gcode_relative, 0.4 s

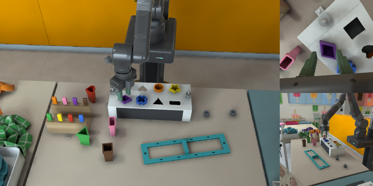R 507 -69 117, 2 -1 -100, -84 54 -2, 39. Base. Camera 1396 104 1125, -67 -8 -74, -11 99 0

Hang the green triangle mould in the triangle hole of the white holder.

G91 G1 X67.8 Y-53.8 Z16.9 A0.4 B0.6 C-11.4 S60.2
